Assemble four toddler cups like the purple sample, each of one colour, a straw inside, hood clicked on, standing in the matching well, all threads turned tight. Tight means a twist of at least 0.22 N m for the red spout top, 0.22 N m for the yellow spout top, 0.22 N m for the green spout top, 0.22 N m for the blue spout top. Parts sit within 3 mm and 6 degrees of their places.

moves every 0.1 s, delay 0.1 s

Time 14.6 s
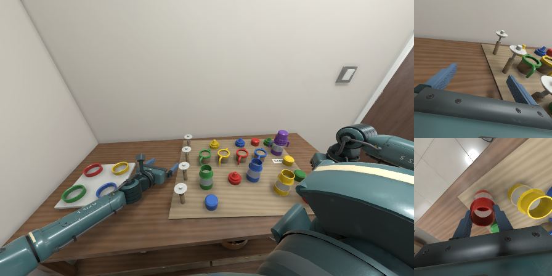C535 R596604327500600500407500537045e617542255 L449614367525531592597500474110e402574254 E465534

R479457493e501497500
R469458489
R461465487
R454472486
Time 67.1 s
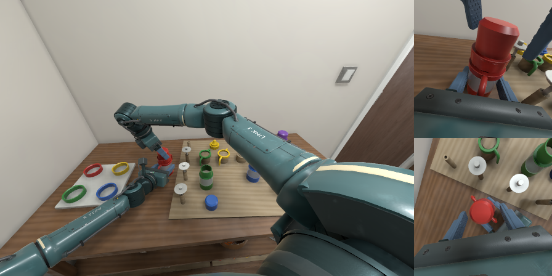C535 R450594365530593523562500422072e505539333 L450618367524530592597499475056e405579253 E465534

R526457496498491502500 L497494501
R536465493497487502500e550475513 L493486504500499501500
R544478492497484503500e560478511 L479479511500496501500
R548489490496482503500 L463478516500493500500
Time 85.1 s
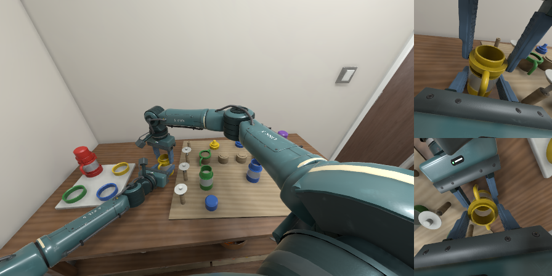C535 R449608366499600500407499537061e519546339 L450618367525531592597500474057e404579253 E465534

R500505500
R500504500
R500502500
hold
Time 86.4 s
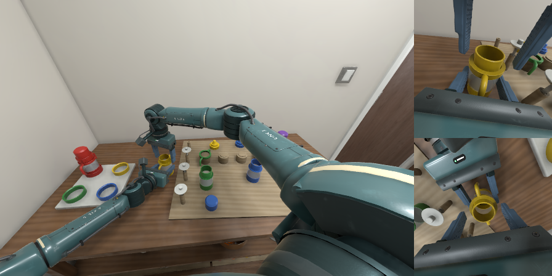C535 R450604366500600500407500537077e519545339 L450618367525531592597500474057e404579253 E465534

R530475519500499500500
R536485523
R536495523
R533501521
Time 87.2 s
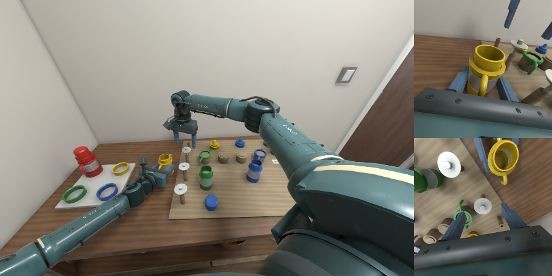C535 R472598380500600499407500536077e536541342 L450618367525531592597500474057e404579253 E465534

hold
hold
R500505500500500500460
R500511499500500501460
R500513499500500501460
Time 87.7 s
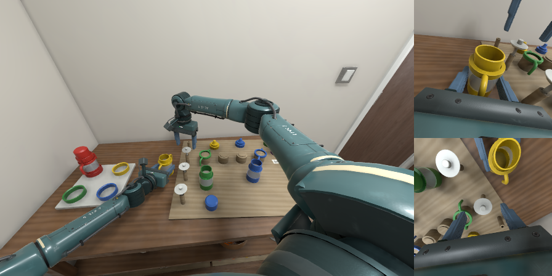C535 R472599380500600500407500536070e536542342 L450618367525531592597500474057e404579253 E465534

R500510500500500500462e500500500
R500506500
hold
hold
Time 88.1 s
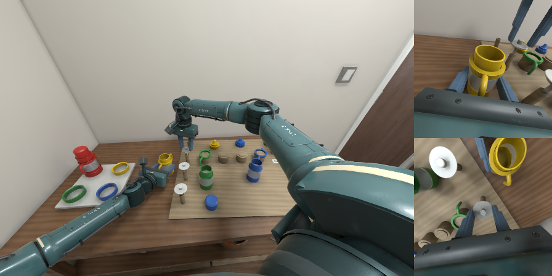C535 R472603380500600500407500536034e536542342 L450618367525531592597500474057e404578253 E465534

hold
R500500500500500500472
hold
hold
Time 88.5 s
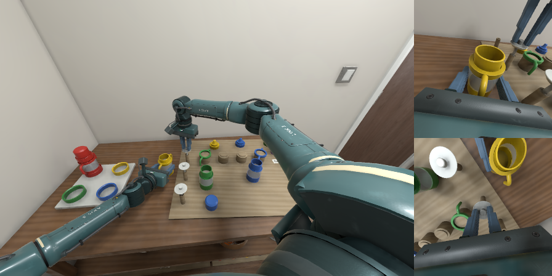C535 R472603380500600500407500536014e536542342 L450618367525531592597500474057e404578253 E465534

hold
R500499500
R500491500
R500481500
R500467499
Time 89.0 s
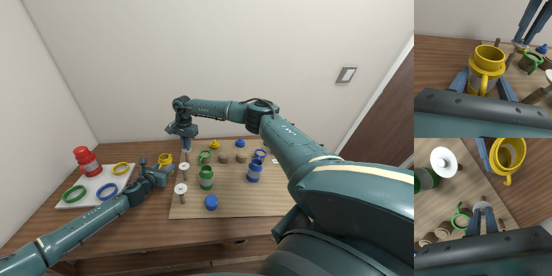C535 R472601380500600500407500536012e536542341 L450618367525531592597500474057e404578253 E465534

R499457499
R492455495
R484460490500500500500
R473469483
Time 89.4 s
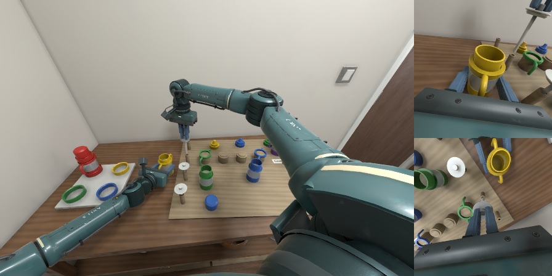C535 R471585379500600500407500536012e535535341 L450618367525531592597500474057e404578253 E465534

R465479478
R461491475
R462502476
R472521482
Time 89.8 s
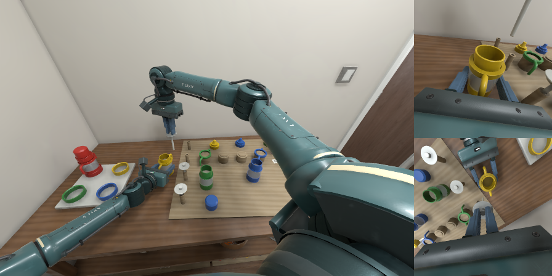C535 R457575371500600500407500536012e524530339 L450618367525531592597500474057e404578253 E465534

R485538491
R495545497
R499542500
R500530500
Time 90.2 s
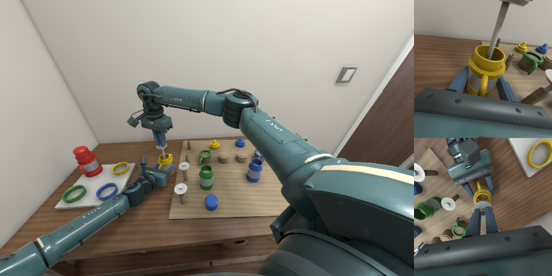C535 R449588365500600500407500536012e518536338 L450618367525531592597500474057e404578253 E465534

R500518500
R501509500
hold
R500500500500501500500
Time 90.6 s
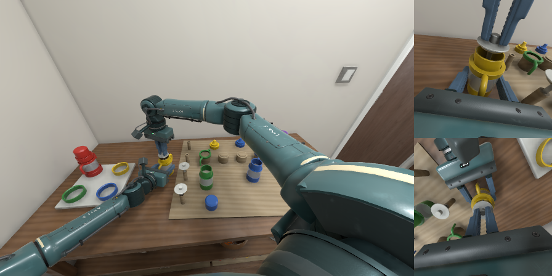C535 R449598365500600500407500536012e519541339 L450618367525531592597500474057e404578253 E465534

hold
hold
R501503501
R501507501
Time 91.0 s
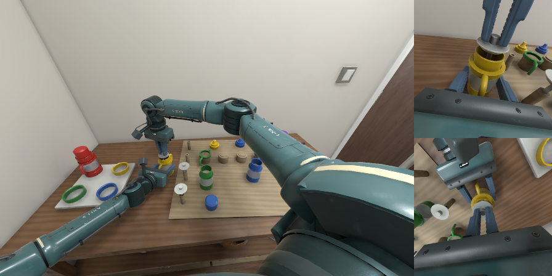C535 R449598365500600500407500537012e519541339 L450618367525531592597500474057e404578253 E465534

R501509501
R500507501
hold
R500501500
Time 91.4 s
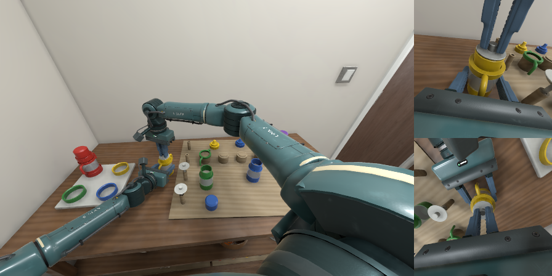C535 R449601366500600500407500537012e519542339 L450618367525531592597500474057e404578253 E465534

hold
hold
R500500500500500500540
R500500500500500500540
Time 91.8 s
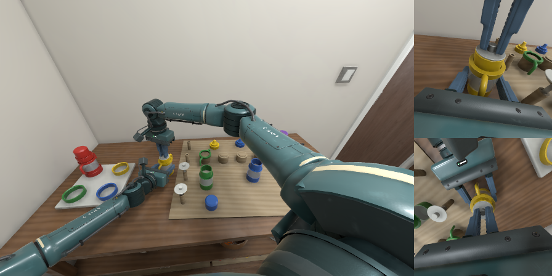C535 R449601366500600500407500537012e519542339 L450618367525531592597500474057e404579253 E465534

R500500500500500500540
R500498501500500500540
R503492503500499500540
R509486507501499500539
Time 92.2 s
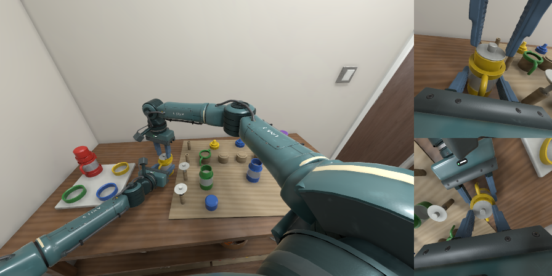C535 R449600366500600500407500537044e519542339 L450618367525531592597500474057e404578253 E465534

R524487518502498499500
R537492529503497498500
R543498535504496499500
R544502536504496499500
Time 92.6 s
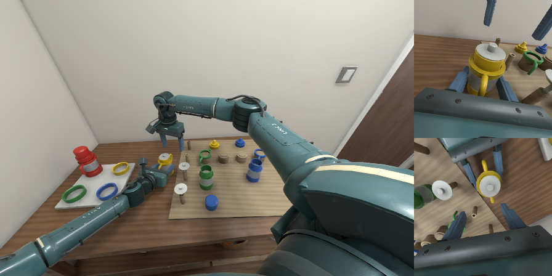C535 R461596375501600503406500534078e526540340 L450618367525531592597500474057e404578253 E465534

R543506536504496498500
R544508536504496498500
R544508535504497499500
R544509535505497499500
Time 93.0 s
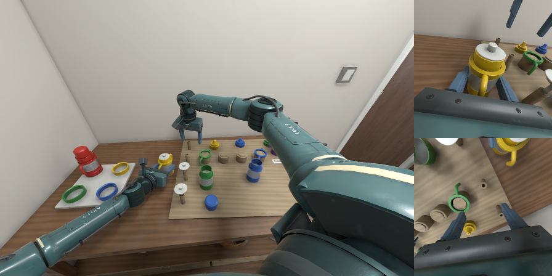C535 R480598391503600509404500528078e538540342 L450618367525531592597500474057e404578253 E465534

R543511535505496499500
R542512534504496499500
R540514532504497499500
R534515528504497499500
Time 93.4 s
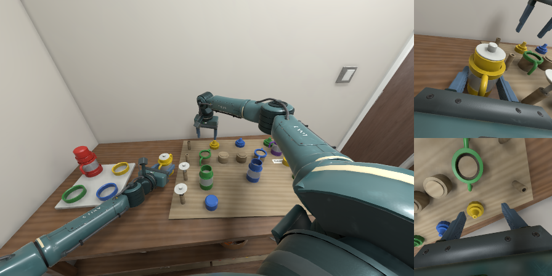C535 R499603406503599516403500522078e546543341 L450618367525531592597500474057e404578253 E465534

R523514520
R512511511501499499500
R504507504
hold
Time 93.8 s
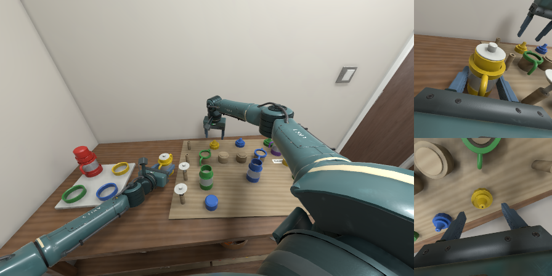C535 R508609413504598518402500520078e547546341 L450618367525531592597500474057e404578253 E465534

R500500500
hold
R500500500
R500505500
R500511500
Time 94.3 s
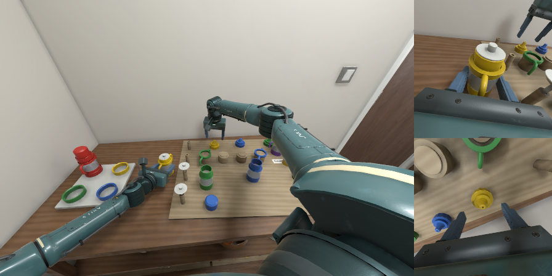C535 R508609413504598519402500520078e547546341 L450618367525531592597500474057e404578253 E465534

R500518500
R500521500
R500522500
R500521500
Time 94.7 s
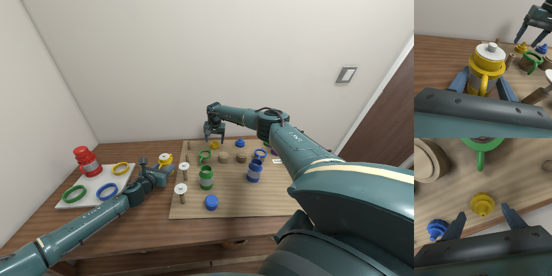C535 R508617413504598518402500520078e545549341 L450618367525531592597500474057e404578253 E465534

R499516500501500501500
R500511500
R501505500
hold
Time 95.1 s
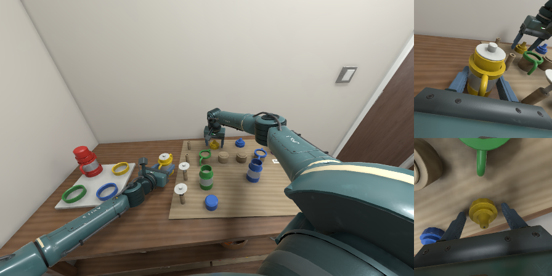C535 R508623413503598519402499520078e545553341 L450618367525531592597500474057e404578253 E465534

hold
hold
R500500500500500500460
R500500500500500500460
R500500500500500500460
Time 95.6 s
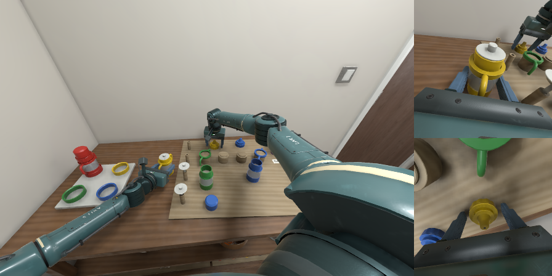C535 R508623413503598519402499520071e545553341 L450618367525531592597500474057e404578253 E465534

R500500500500500500460
R500500500500500500460
R500500500500500500490
R500498500500500500490
R499490499499500499490
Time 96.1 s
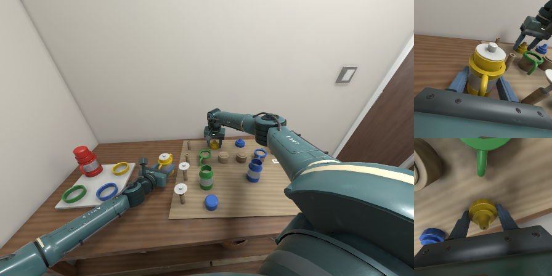C535 R508623413503598519402499520057e545553341 L450618367525531592597500474057e404578253 E465534

R497480497499499499500
R488468491500497500500e508480502
R479461483500495500500
R471463476500493500500
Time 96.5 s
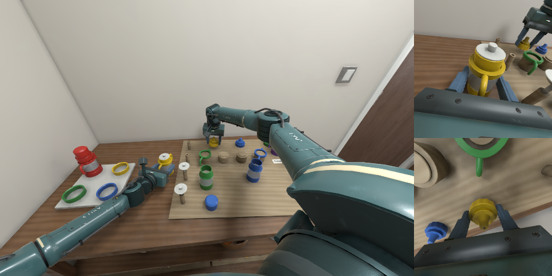C535 R505615411504598519402500518057e546548341 L450618367525531592597500474057e404579253 E465534

R465470471500491500500
R461476469500490500500
R459480468499490500500
R458483466499489500500
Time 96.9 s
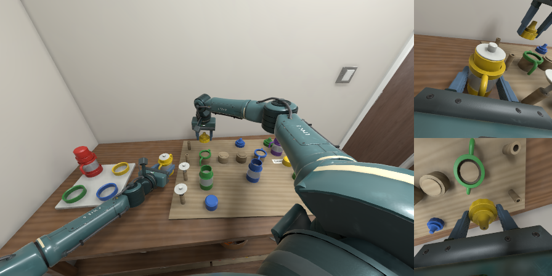C535 R491602400501598520400500505057e548541341 L450618367525531592597500474057e404579253 E465534

R458485466500489500500
R458488466500490500500
R457489466500489500500
R457491465499489500500
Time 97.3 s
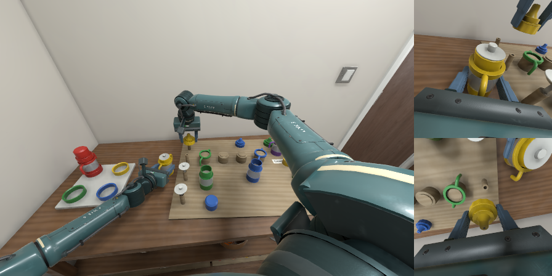C535 R473595385498598520401501489057e541538342 L450618367525531592597500474057e404579253 E465534

R458494465499489500500
R461502468500490500500
R466509473500492501500
R479514483500495501500
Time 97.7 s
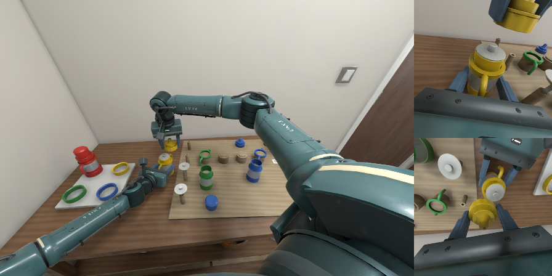C535 R455593370496598519404501473057e529537341 L450618367525531592597500474057e404579253 E465534

R491514493
R498509499500499500500
R500503500
hold
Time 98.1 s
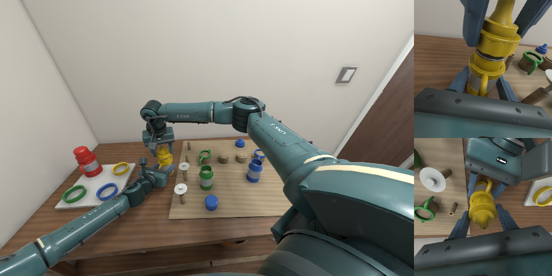C535 R449598366494598518405500469057e525540340 L450618367525531592597500474057e404579253 E465534

hold
hold
R501502501
R501503501
R501505500
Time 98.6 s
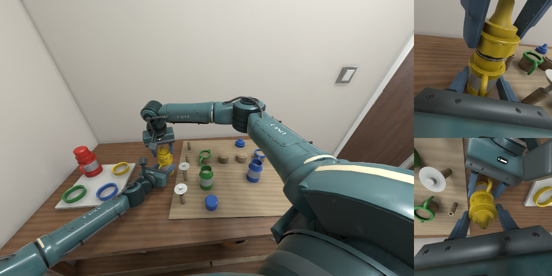C535 R449599366494598518405500468057e525540340 L450618367525531592597500474057e404579253 E465534

R500505500
R500505500
R500505500
R500505500
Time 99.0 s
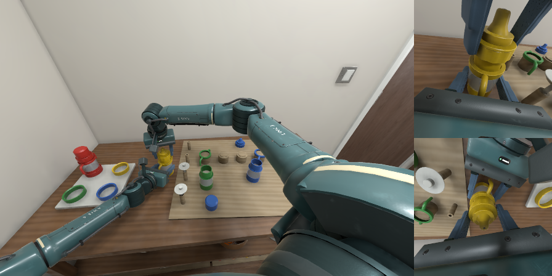C535 R449601366494598519405500468057e525541340 L450618367525531592597500474057e404579253 E465534

R500506500
R500506500
R500505500
hold
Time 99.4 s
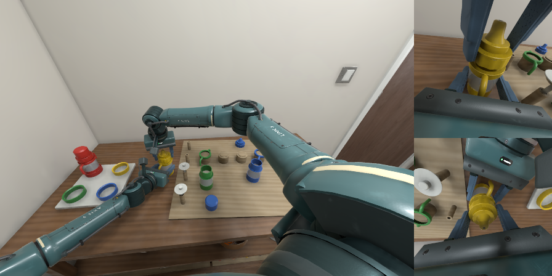C535 R449603366494598518405500468057e525542340 L450618367525531592597500474057e404579253 E465534

hold
R500500500
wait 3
R500500500500500500515
hold
hold
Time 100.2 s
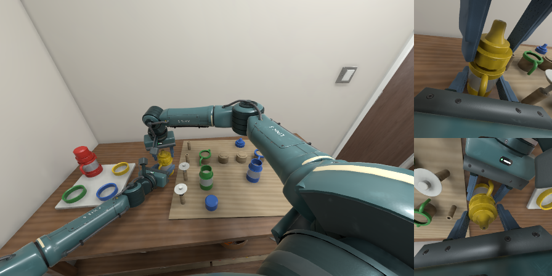C535 R449603366494598518405500468065e525542340 L450618367525531592597500474057e404579253 E465534

hold
R500501500498500499500
R500502500494500498500
R501503499490500497500
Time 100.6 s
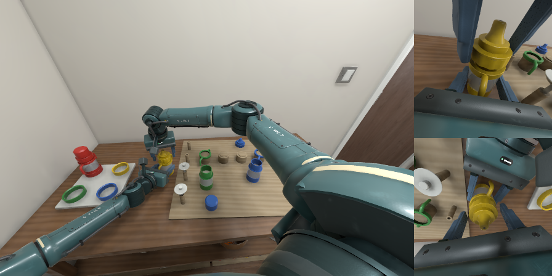C535 R449603366495599516405500468072e525542340 L450618367525531592597500474057e404579253 E465534

R501503499488500496500
R501502500489500496500
R500501500494500498500
R500500500498500499500
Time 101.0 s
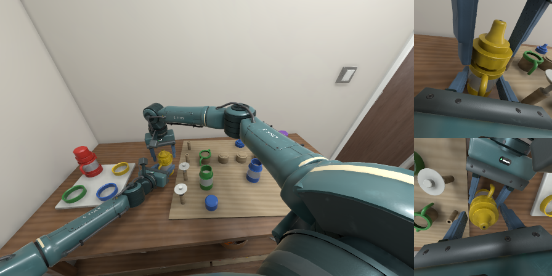C535 R449604366500600501405500468072e520544339 L450618367525531592597500474057e404579253 E465534

hold
hold
R500500500500500500460
R500500500500500500460
R500500500500500500460
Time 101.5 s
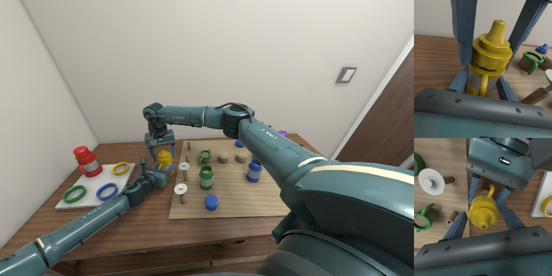C535 R449604366501600500405501468071e518544338 L450618367525531592597500474057e404579253 E465534

R500500500500500500460
R500500500500500500490
R501500500500500500490
R501500500500509500490
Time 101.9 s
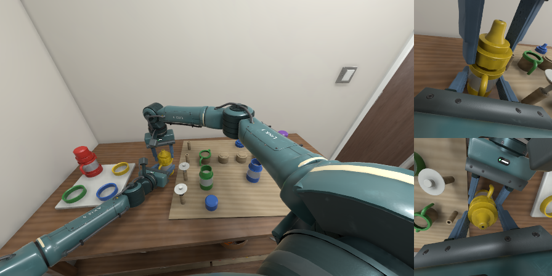C535 R449604366500600500405500468057e518544338 L450618367525531592597500474057e404578253 E465534

R501500500500530500500
R500500500500547500500
R500500500500554499500
R500500500500555499500
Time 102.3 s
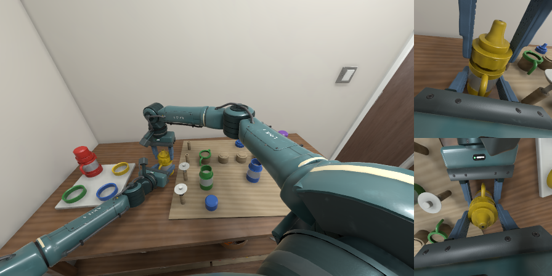C535 R449604365500600499402500517057e519544339 L450618367525531592597500474057e404579253 E465534

R501500500501555499500
R501500500501555499500
R501500500500555499500
R501500500500555499500
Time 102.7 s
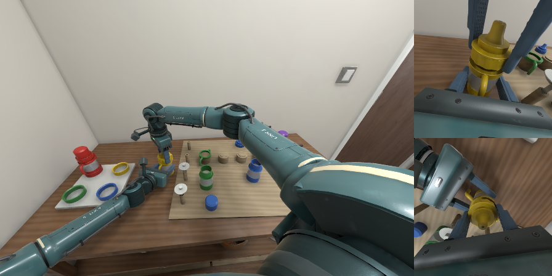C535 R449605365500600500446500584057e519544339 L450618367525531592597500474057e404579253 E465534

R501500500500555499500
R501500500500555499500
R501500500500555499500
R500500500500555499500
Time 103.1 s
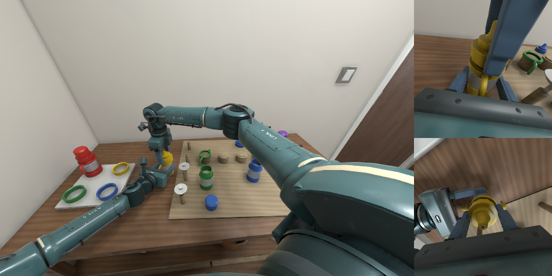C535 R449605366501600499525500597057e518545338 L451618367525531592596500474057e404579253 E465534

R500500500500555499500
R501500500500556499500
R501500500500555499500
R501500500500555499500e500497500
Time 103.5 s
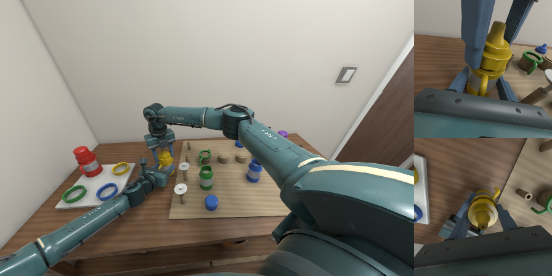C535 R449605366500600499588500547057e518545338 L450618367525531592596500474057e404579253 E465534

R501500500500555499500
R501500500500555499500
R501500500500555499500
R501500500500556499500
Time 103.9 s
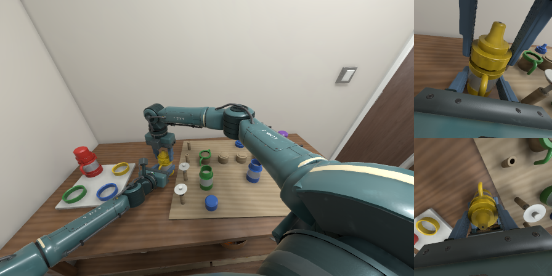C535 R449605366499600499595500467057e519545339 L450618367525531592597500474057e405579253 E465534

R501500500500555499500
R501500500499555499500
R501500500499555499500
R501500500499547499500
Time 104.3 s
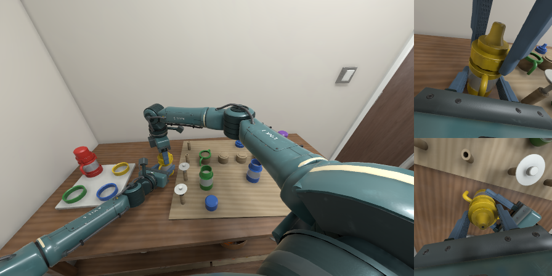C535 R449605366499600500540500408057e519545339 L450618367525531592597500474057e404579253 E465534

R501500500499526499500
hold
hold
R501499499500500499512
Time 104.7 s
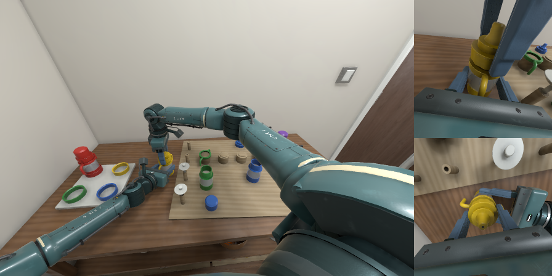C535 R449605366500600500508500400057e519545339 L450618367525531592596500474057e404578253 E465534

hold
R500499500
R500499500499496500500
R500500500500478500500
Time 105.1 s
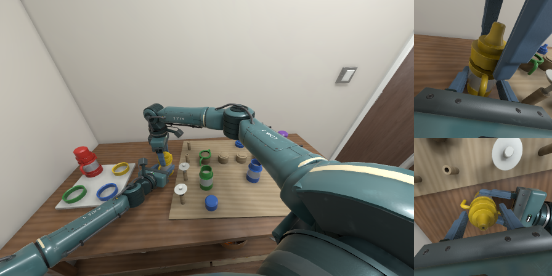C535 R449605366500600500508500400069e519545339 L450618367524531592597500474057e404579253 E465534

R500501500500458500500
R499501500500449500500
R499501500500448500500
R500500500501448501500
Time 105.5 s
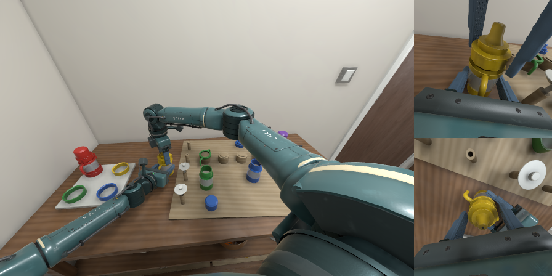C535 R449605366501600500564499423069e519545338 L450618367525531592597500474057e404579253 E465534

R500500500501448501500
R500500500500448500500
R500500500500448500500
R500500500501448500500
